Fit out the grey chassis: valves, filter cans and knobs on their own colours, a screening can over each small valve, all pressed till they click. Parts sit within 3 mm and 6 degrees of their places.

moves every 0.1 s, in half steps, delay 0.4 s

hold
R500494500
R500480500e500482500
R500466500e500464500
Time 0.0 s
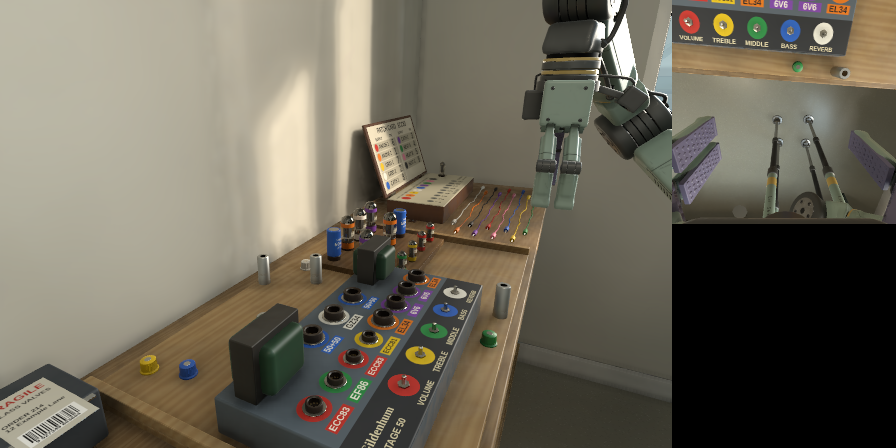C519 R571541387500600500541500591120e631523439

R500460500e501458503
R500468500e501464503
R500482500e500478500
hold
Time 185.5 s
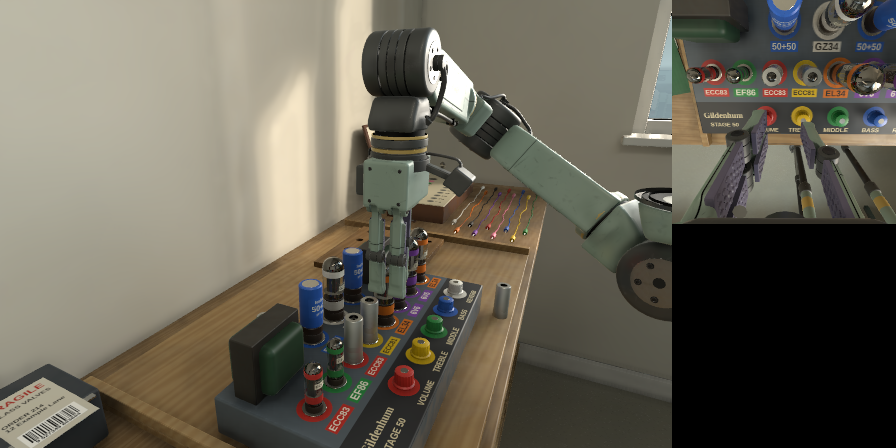C519 R518561367500600500547500588035e565523442

hold
hold
hold
hold
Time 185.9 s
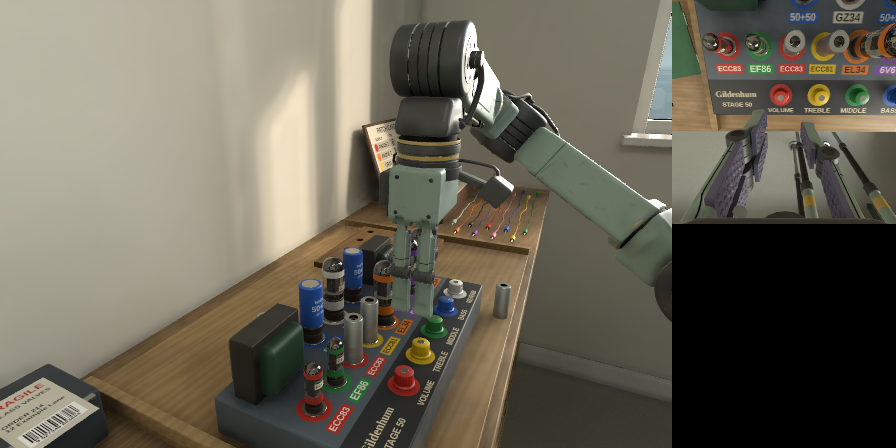C519 R522561358500600501547500588035e571523431

hold
R509502510
R522504525500500500508
R537508545
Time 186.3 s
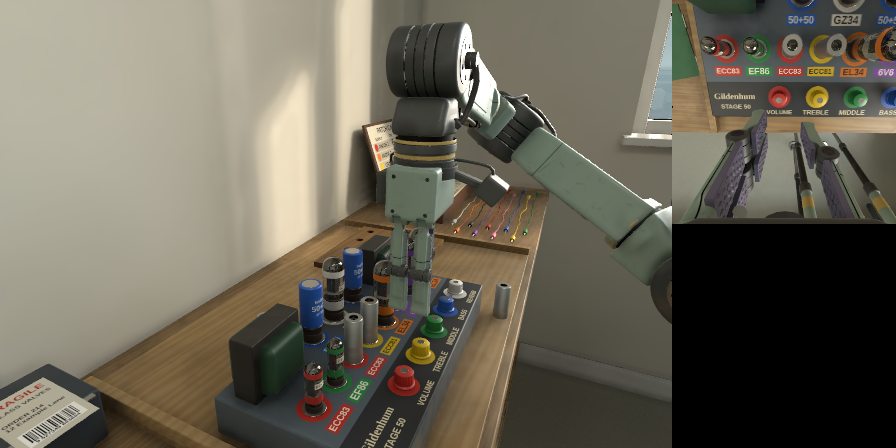C519 R522561359500600500547500588035e570523432

R551512564
R559512574
R563514576
R564514578
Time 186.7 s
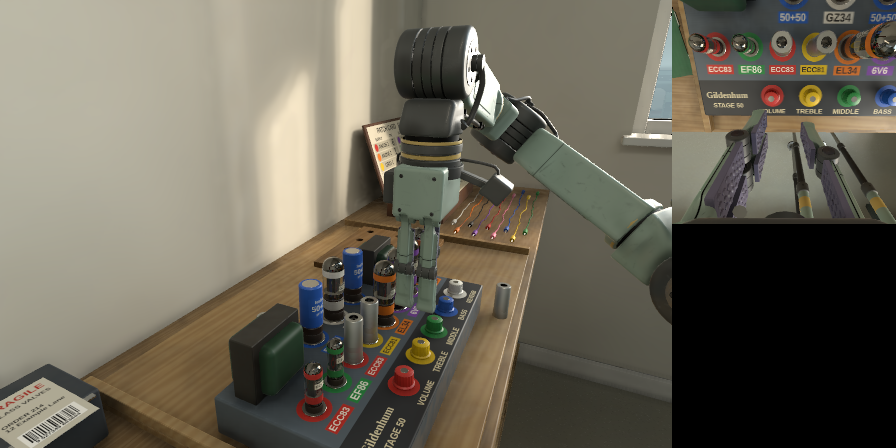C519 R525562363500600500547500588036e573524434

R567514582e594532550
R565514581e612512538
R565514581501498498500e620512530
R566514579e623510519
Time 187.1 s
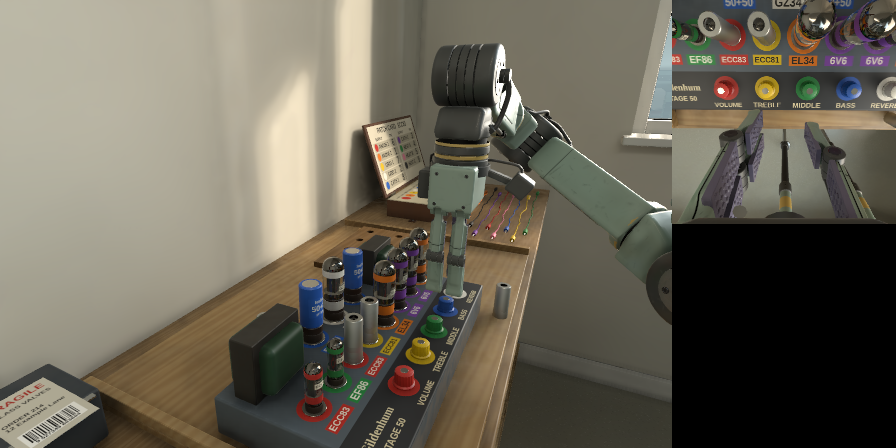C519 R538565379499600500547500588043e587530447

R565516581e632506507
R566518579e632506497
R563522576e630502483
R559530574e627498470
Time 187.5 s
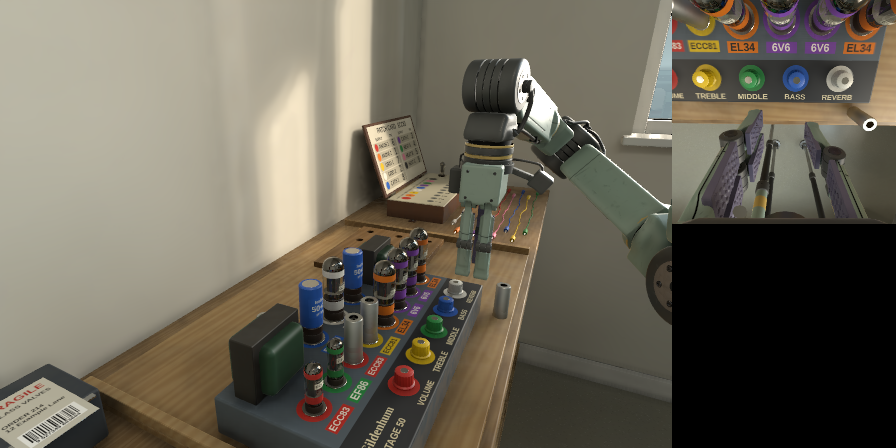C519 R553568396499600500547501588043e611536456

R554536567e603512473
R537540545e570516480
R523544527e548502480
R510536513e525498487
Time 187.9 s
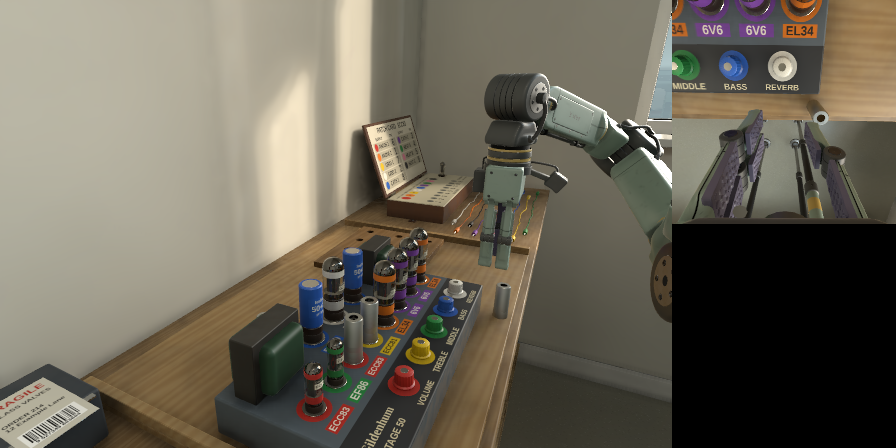C519 R567573414500600500547500588043e640538455

R503526503
R498514499
hold
R500500500
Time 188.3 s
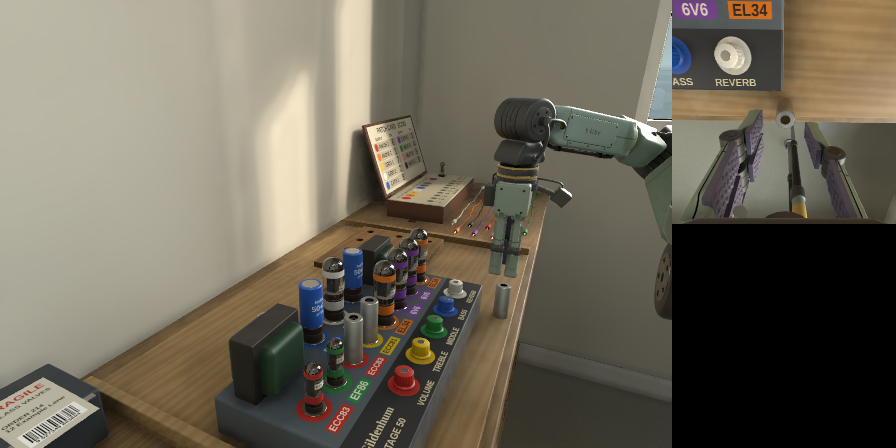C519 R575581423500600500547500588043e658540450

hold
hold
hold
R501516498
R503534497
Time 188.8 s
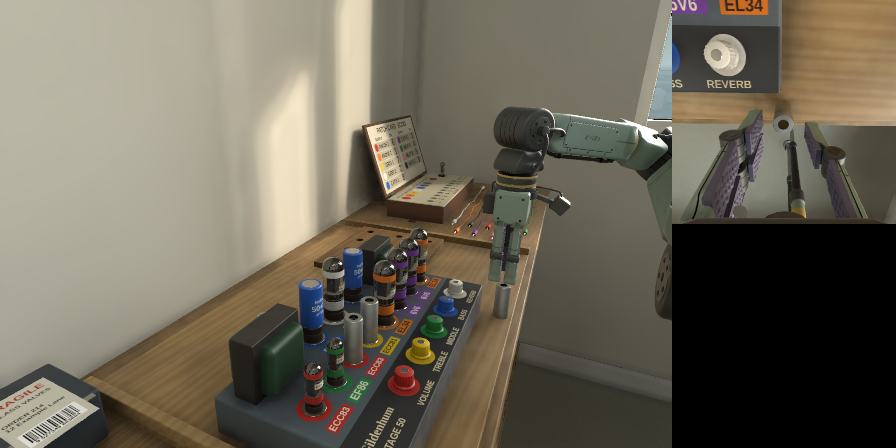C519 R575584423500600500547500589043e659541450

R503542499
R500538500
R500526500
R500512500
R500504500
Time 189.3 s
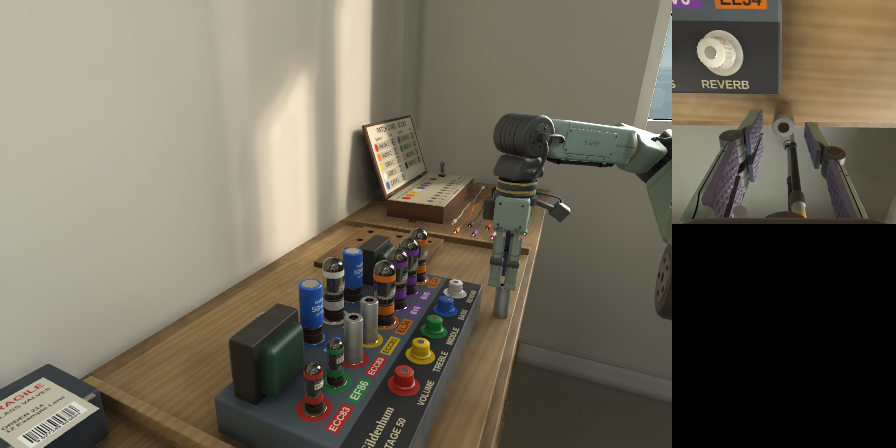C519 R575588422500600500547500589043e660543450

hold
R500500500500500500460
R500500500500500500460
R500500500500500500460
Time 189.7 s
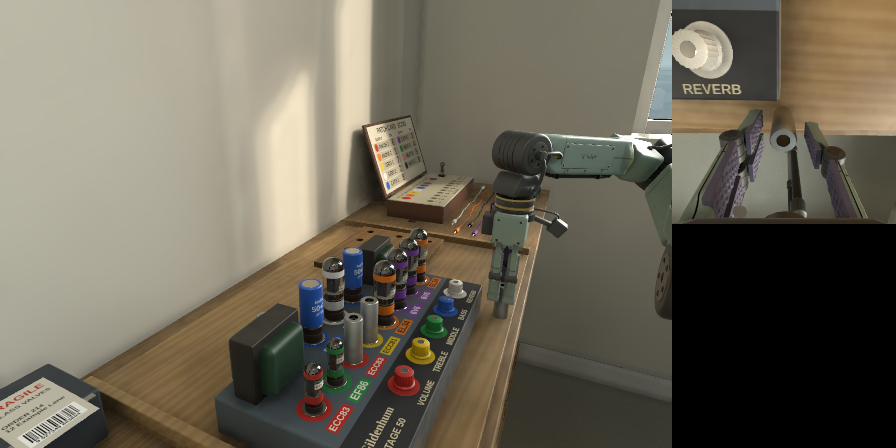C519 R575594422500600500547500589043e660546451

R500500500500500500461
hold
hold
hold
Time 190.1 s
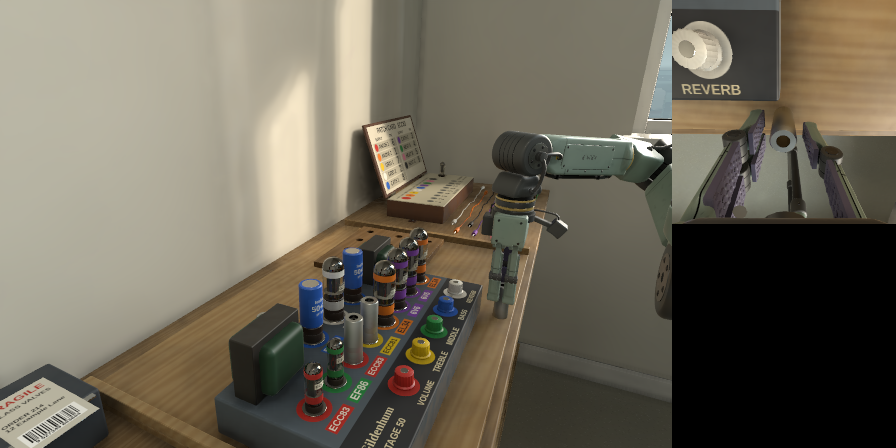C519 R575594422500600500547500589035e660546451

hold
R500498500
R500484500
R497464497e496474494
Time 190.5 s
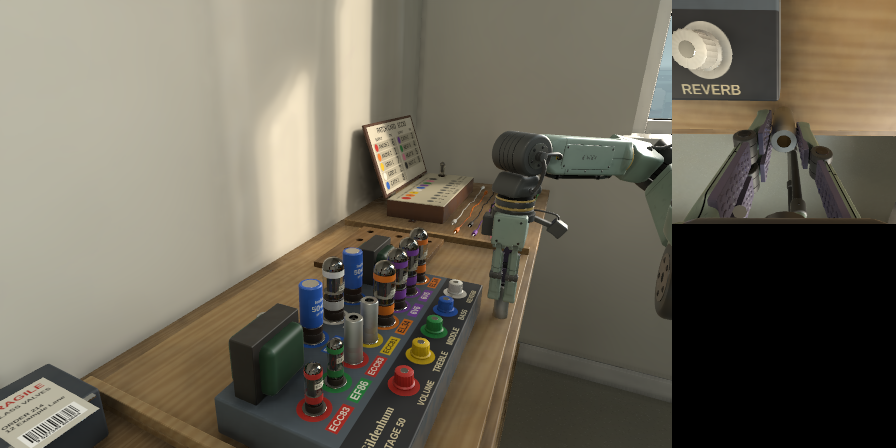C519 R575594422500600500547500589025e660546451

R487440490
R475420478
R455418463
R439430449
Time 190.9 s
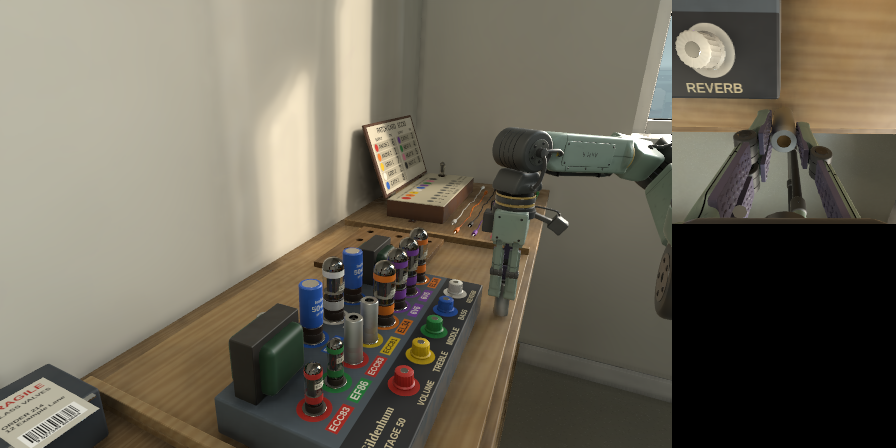C519 R575591422500600500547500589025e660545451

R428444440e393456510
R421456435e380468509
R416466433e370482507
R417474431e375482496
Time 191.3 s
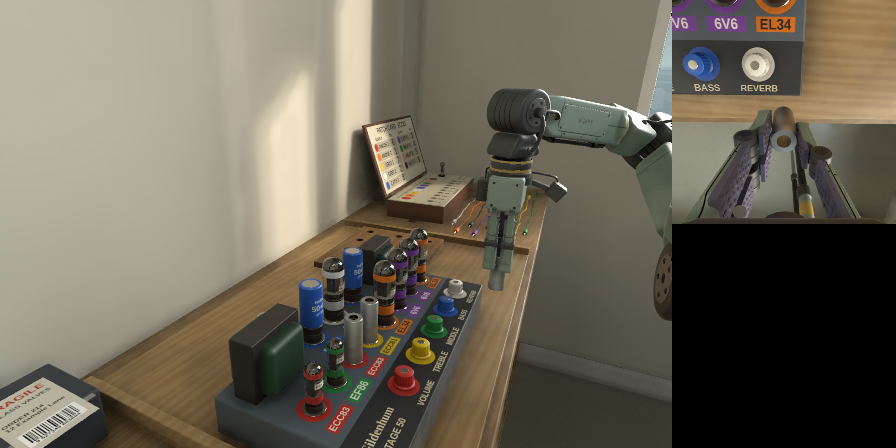C519 R568575416500600500547500588025e652534451

R417478431e374492489
R417478431e380492480
R415478430e378500471
R416480433e390496461
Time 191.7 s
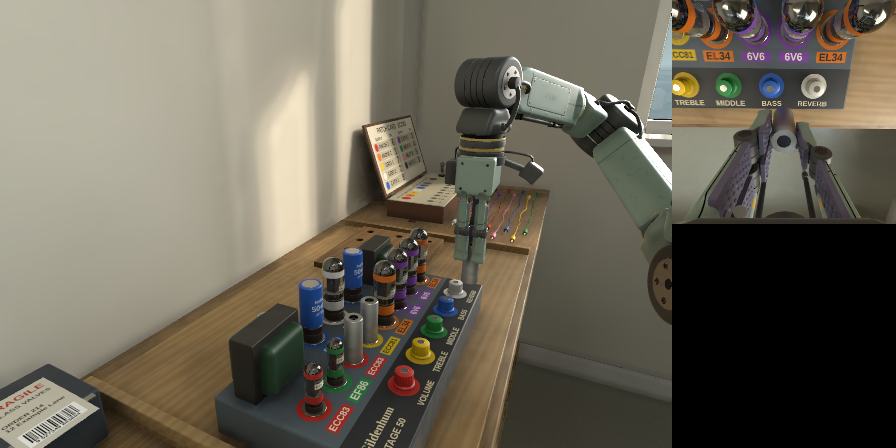C519 R550566402501600500547499589025e626526452

R418480434e394500454
R417478431e394504447
R416482433e408498440
R418486434
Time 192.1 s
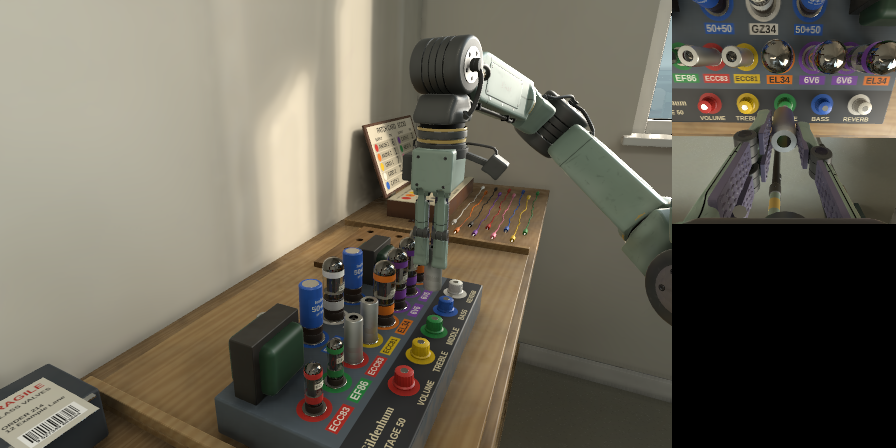C519 R531561386501600500546499589025e598524447

R421490437
R429498443
R448514460
R468524477
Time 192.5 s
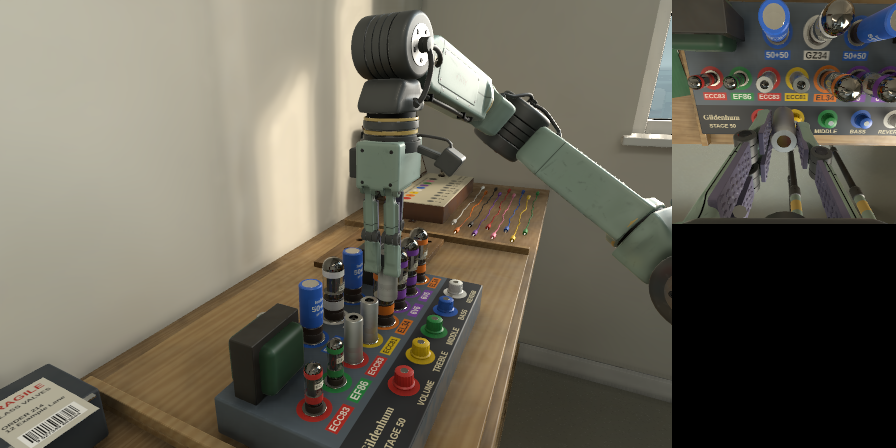C519 R513556371501600500547499588025e575523435

R484528491
R495526498
R499516502
hold
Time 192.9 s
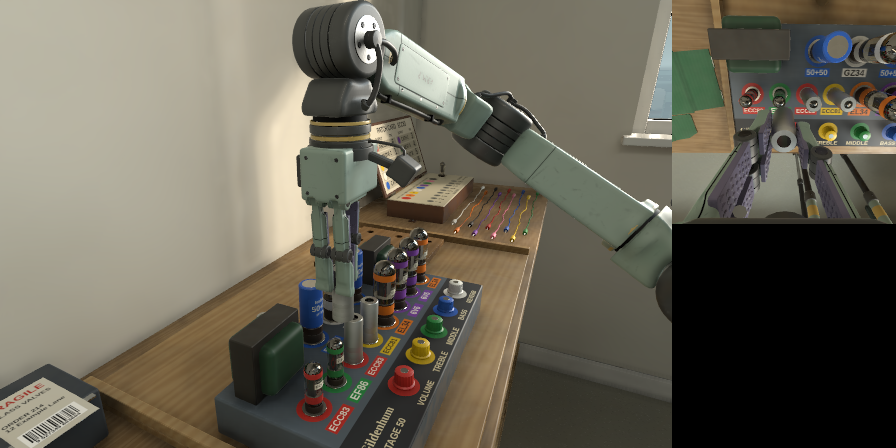C519 R500557360501600500547499588025e561522421

hold
hold
R499506502
R498512504
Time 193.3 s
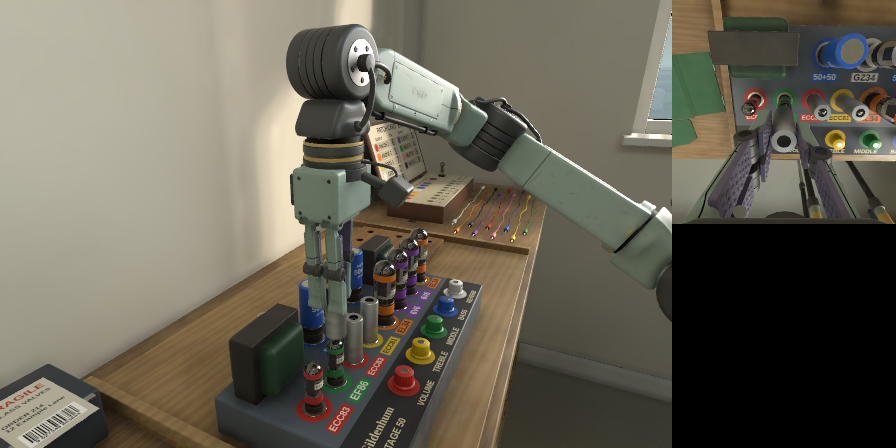C519 R498561359500600500547500588025e559525421

R498524504
R499532502
R500540500
R500544500
R500544500
